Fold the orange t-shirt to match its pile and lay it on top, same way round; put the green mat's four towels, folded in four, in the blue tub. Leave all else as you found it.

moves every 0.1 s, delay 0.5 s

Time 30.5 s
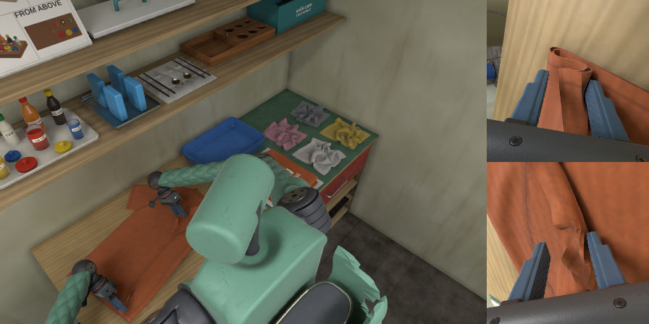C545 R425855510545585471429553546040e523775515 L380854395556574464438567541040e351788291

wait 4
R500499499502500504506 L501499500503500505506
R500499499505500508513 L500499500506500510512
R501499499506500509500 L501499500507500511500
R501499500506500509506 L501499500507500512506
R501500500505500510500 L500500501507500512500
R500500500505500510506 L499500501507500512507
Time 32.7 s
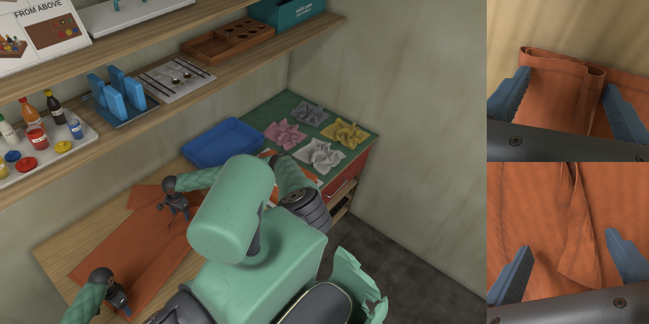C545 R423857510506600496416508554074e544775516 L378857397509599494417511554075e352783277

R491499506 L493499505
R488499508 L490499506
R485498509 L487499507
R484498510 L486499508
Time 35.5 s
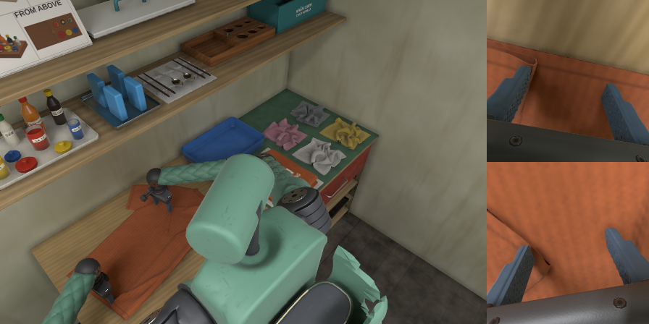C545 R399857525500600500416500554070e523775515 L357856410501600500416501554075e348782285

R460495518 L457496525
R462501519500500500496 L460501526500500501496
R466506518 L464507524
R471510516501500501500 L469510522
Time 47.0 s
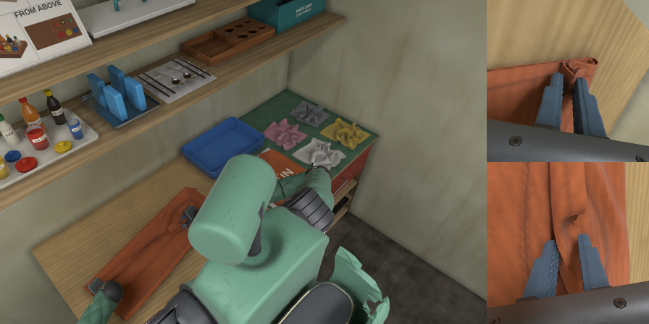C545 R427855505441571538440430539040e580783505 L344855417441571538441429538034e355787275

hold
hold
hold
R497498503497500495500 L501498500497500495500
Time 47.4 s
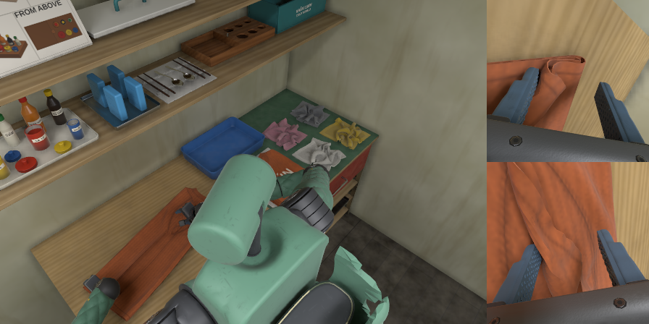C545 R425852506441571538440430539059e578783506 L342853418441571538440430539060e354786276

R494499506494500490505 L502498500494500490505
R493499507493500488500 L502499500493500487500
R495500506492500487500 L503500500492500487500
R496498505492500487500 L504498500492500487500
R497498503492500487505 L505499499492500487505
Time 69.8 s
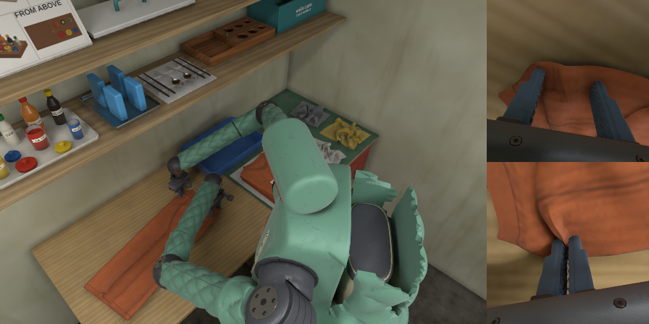C545 R419861547499600500446500416004e530748574 L464861520499600499446498416048e436786398

L499502496
L499503497501500499494
L499502496
L499503496500500500492
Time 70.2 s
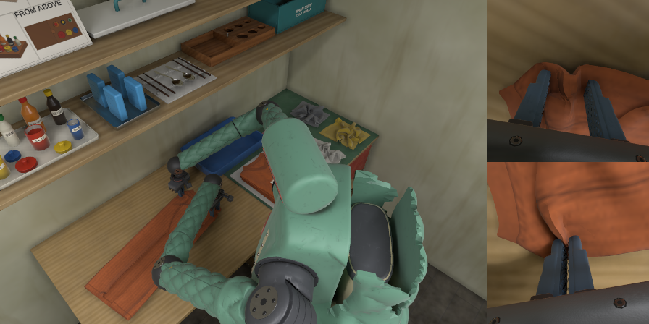C545 R419861547499600500446500416004e530748574 L463861519498600499446498416036e436786397

L499503496
L499503496500500500493
L499503496
L499503496500500500493
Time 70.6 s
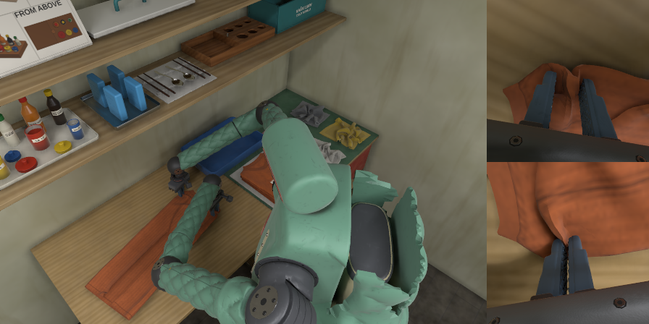C545 R419861547499600500446500416004e530748574 L463861518499600500446500416025e435787396

L499503495
L499503495500500501495
L499503496499500501495
L499503496499500500500
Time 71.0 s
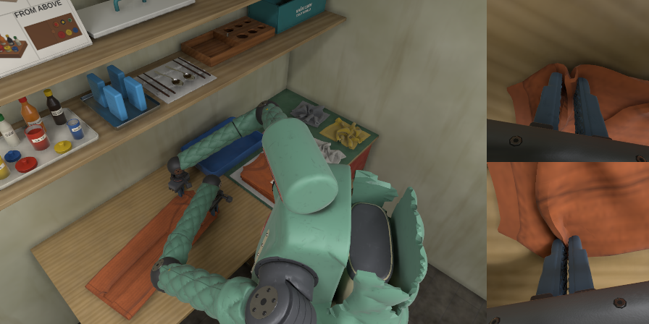C545 R419861547499600500446500416004e530748574 L462861518499600500446500416014e435787396

hold
hold
hold
hold
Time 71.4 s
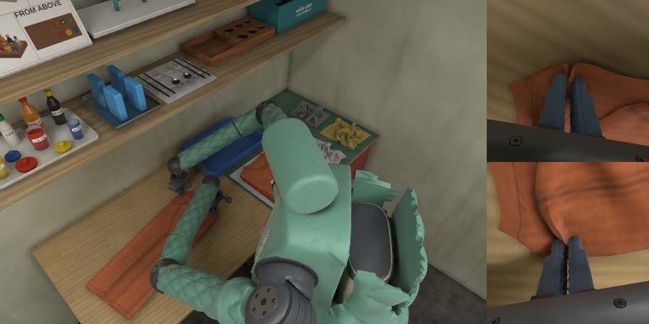C545 R419861547499600500446500416004e530748574 L462861517499600500446500416007e434787395

hold
R500500498 L500501496
R500498497501500499500 L499499495501500500500
R499493495 L498495494
R497487492502500499500 L497489492502500499500
R495479489503500498500 L495480490503500498500
R493472486503500498500 L493474487503500498500
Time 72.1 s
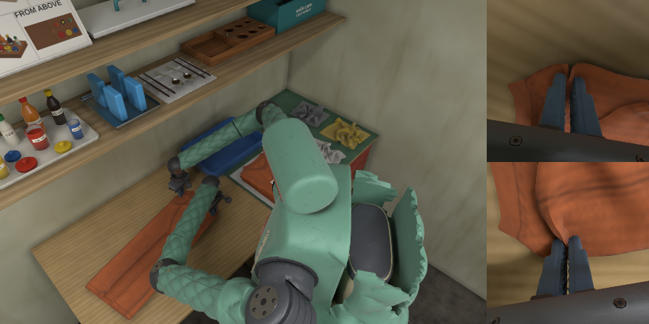C545 R419861547499600500446500416004e529748574 L462861516499600500446499416007e434787394

R491466483503500498500 L492468484504500498500
R490464481504500498500 L491465481504500497500e482492481
R489464479504500497500 L489464480504500497500e481490480
R487463478504500497500 L487464479504500497500
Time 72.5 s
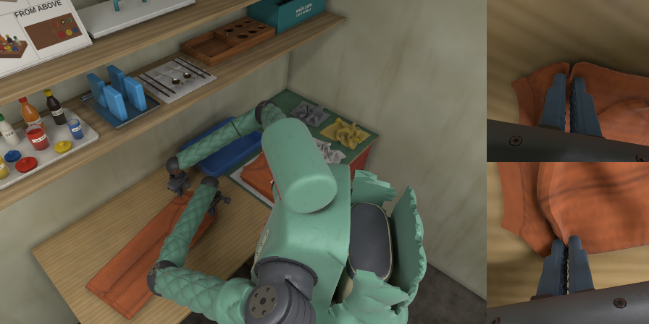C545 R418858545501600502446502416004e528748574 L460858514501600502446502416006e430787389

R486463476504500498500 L486464477504500497500
R486464474504500498500 L486466475504500497500
R485465473504500497500 L485467473504500498500
R483467471504500497500 L485468472504500498500
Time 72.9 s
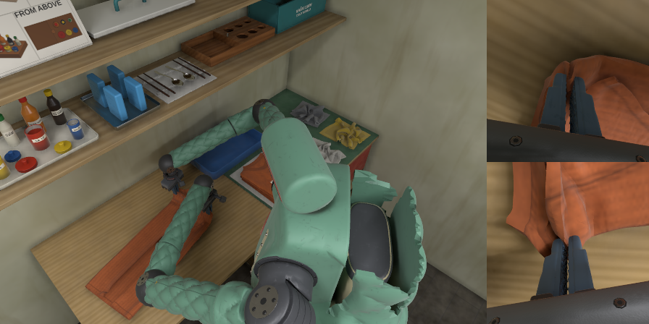C545 R414846539504600507446507416004e525746574 L457846508504600507446508416006e424785382

R482469470504500497500 L484470471504500497500e485491470
R481471469504500498500e463502486 L482472470504500497500
R481473467504500498500e461502484 L481473469504500497500
R481475466504500498500e460503482 L482476468504500497500
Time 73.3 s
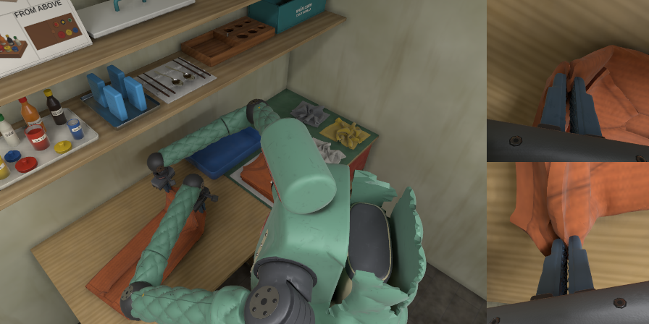C545 R408830530507599512446514417004e517745572 L450831499508599513446515417006e416782369

R482480468503500498500 L483481469503500497500
R483483470503500498500 L484484470503500498500
R487489475503500498500 L487489477503500498500
R490491480503500499500 L490493482
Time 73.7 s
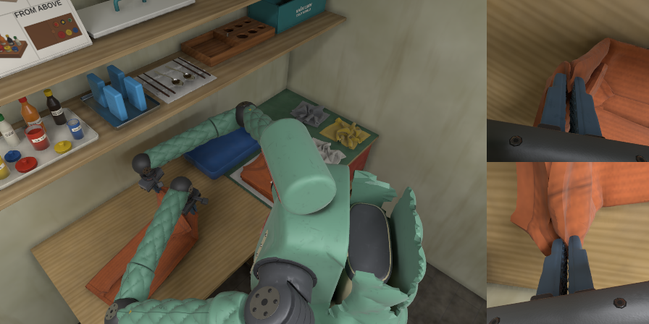C545 R399816516512598518447522418004e499746567 L442817486512597520447523418006e407778350

R493494487 L494495488501500499500
R496496492501500499500 L496496492501500499500
hold
hold
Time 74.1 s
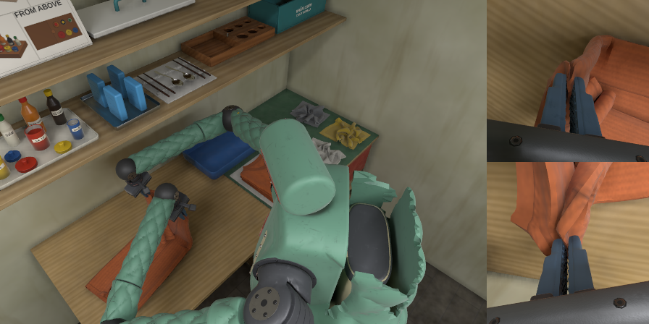C545 R391809504514596522448526419004e489747562 L435810474515596525448529420006e405777338

L501499498
hold
hold
hold
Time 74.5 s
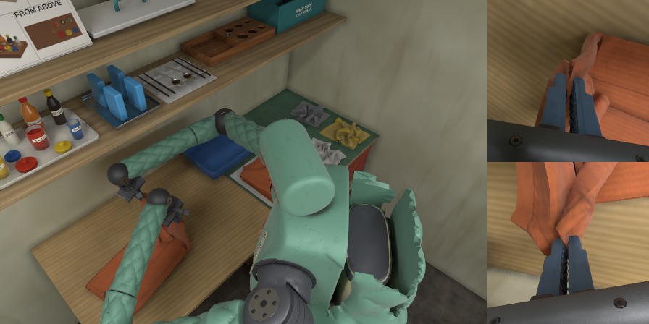C545 R387807498516596525448530420004e482747558 L431808469517595527449532420006e405776331

L502499499
hold
hold
hold
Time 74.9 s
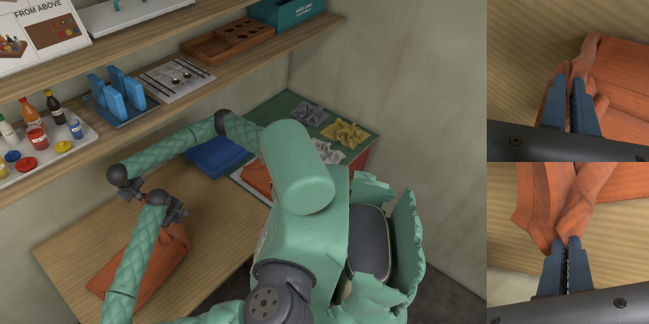C545 R387807498516595525449530420004e481747557 L431808468517595527449532420006e405776331

hold
hold
R499497496 L500495497501500500500
R497495492 L498493494502500500500
R494494486501501500500e482494491 L494493488502500499500
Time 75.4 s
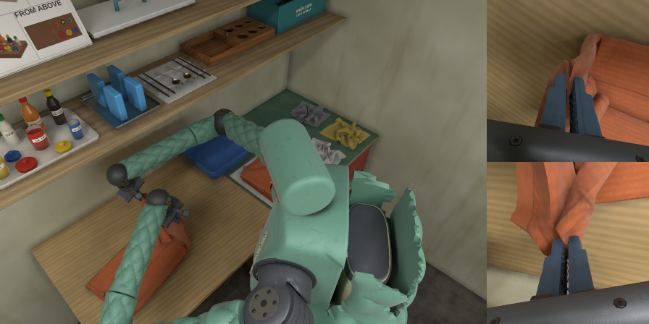C545 R387807498516595525448530420004e481747557 L431808469517595527449532420006e405777331

R490495481502501500500e474485488 L491495482502500499500
R485495474503500499500e466481483 L486496476503500498500
R482496469503500498500e461483477 L483498470504500498500
R479500463504500498500e455482470 L480501465504500497500
R478503461504500498500e454486464 L478503463505500497500
R477508461504500498500e454487460 L478508462505500497500
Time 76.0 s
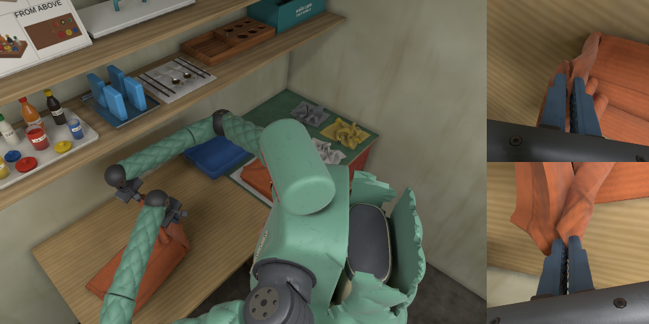C545 R385806494517595525448530420004e475744555 L429806465518594529449534421006e404776325

R478512462504500497500e458496457 L479512463505500497500
R478516462504500498500e461507453 L479517464504500497500
R479520463504500498500e465514451 L479521465504500497500
R479524464505499498500e467517448 L480524466505500498500
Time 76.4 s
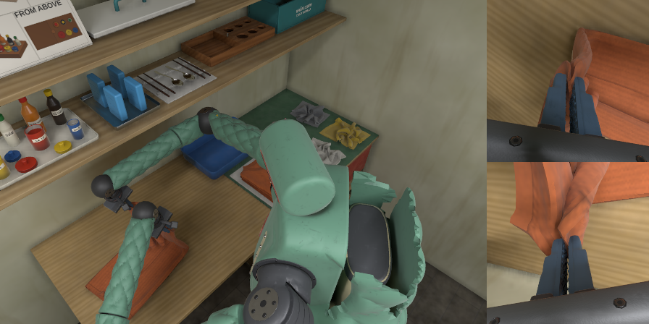C545 R378805483519594530449535422004e463738548 L422806455521592533450539423006e405777312

R480527465505499498500e470518447 L481527466505500498500
R481531466504500498500e473521445 L482530468505500497500
R482532469504500498500e477522445 L482531470505500497500
R484534473504500498500e479521444 L484533473505500497500
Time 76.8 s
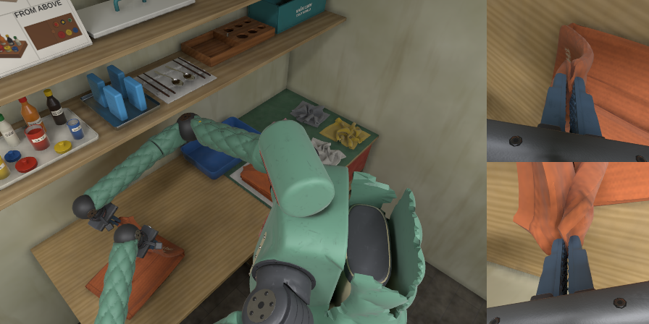C545 R366812465523590536450543424004e442736527 L411813437526588540452547426006e412778289

R485536474504500498500 L485536475504500497500
R486535477504500498500 L487535479504500498500
R489534480504499498500 L489533482504500498500
R491531484504499499500 L491530484504499498500
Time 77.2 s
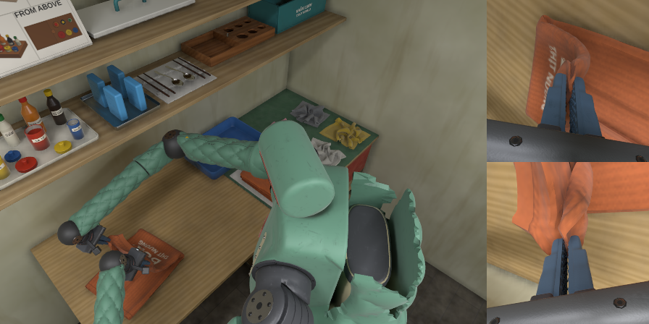C545 R356825450527587541452550427004e432744507 L402826423529584546454555430006e421781275

R492526487503500499500 L493526487504499498500e508508499
R496519491503500499500 L496519491503500498500
R497513494502499499500 L497513494502500499500
R499508496 L499508496501500499500
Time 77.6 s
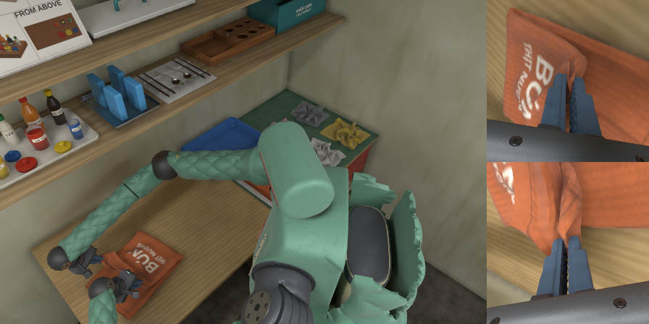C545 R349841439531583547455556431004e426752486 L395841413533579552457561434006e428785268

R500503498501500500500 L499503498
R501500500
hold
hold
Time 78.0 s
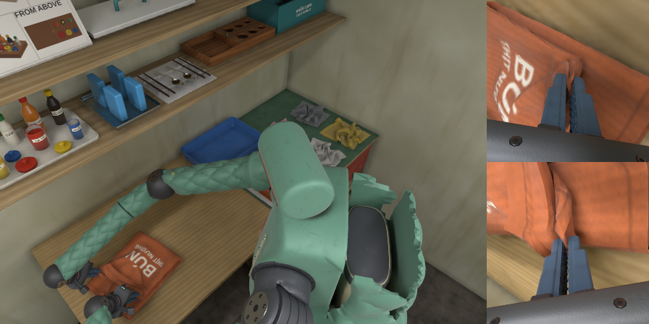C545 R346851434533580550456560433004e424757474 L392851407535575556459566437006e431787267

hold
hold
R502498502 L502499501
R502498503 L502499502
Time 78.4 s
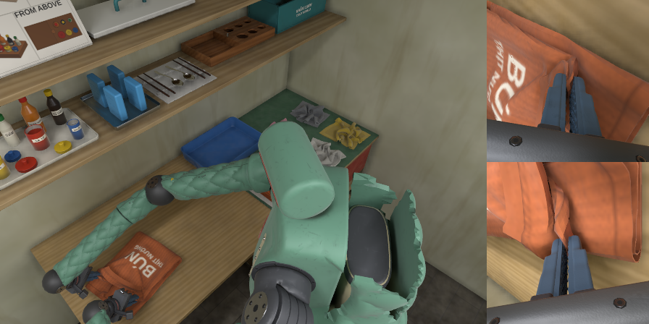C545 R345854432533579552457561434004e424758470 L391854406536574556460567438006e432788267

hold
hold
hold
hold
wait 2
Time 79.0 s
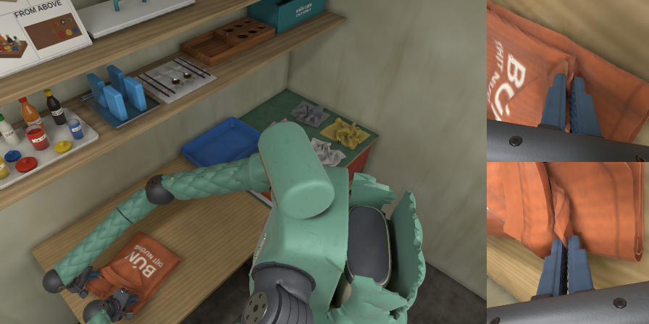C545 R345854433533579552457561434004e424758470 L391854407536574556460567437006e432788267

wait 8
R504496504500500500516 L503496504500500500514
R506493507500500500536 L504493506500500500534
R506492508 L505491508
R506492507500500500540 L506491508500500500533
R506492508500500500524 L506491507
R506492508 L505492506
R504494504 L503495504
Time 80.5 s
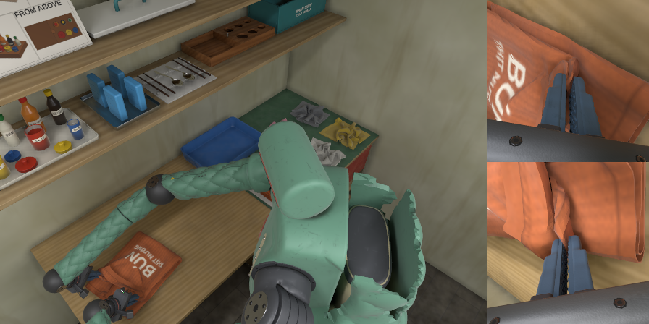C545 R346853434533579552457562434005e424758473 L391853407536574556460567438017e431789267

L502497502
hold
hold
R502499501
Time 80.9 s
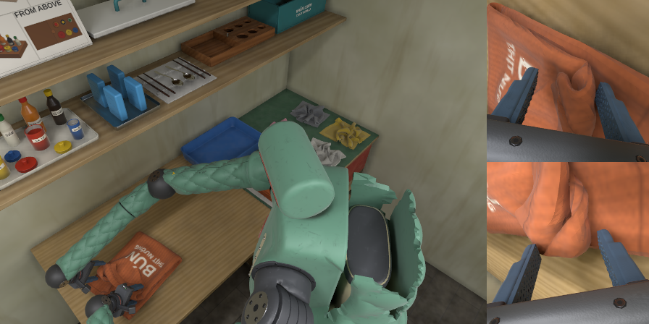C545 R348850437533579552457562434059e425756478 L393850410536574556460567438060e431788268

hold
hold
hold
hold
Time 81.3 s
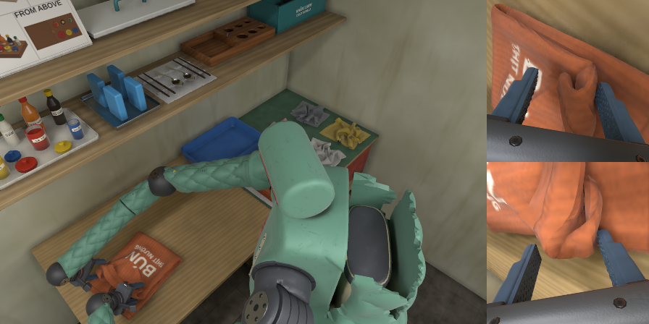C545 R348849437533579552457562434059e425756479 L394849411536574557460567438060e431788268

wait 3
R504498502495500503500e501500504 L501499503495500504500
R506499504490500506500e505499520 L501499504490500507500
R507498506488500507500 L501498506487500508500
R507499504489500507506 L501499505487500508505
R506499503489500507500 L501499504487500508500
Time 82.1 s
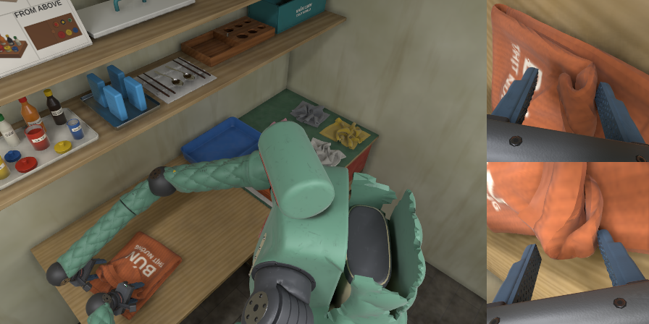C545 R348850438533579552457562434059e425756479 L394849411536574557460567438060e431788268

R505499502488500507500 L500500502487500508500
R504499501488500507500 L500500502487500508500
R504499501488500507500 L500500502487501508500
R504500501488500507500 L501500502487501508500
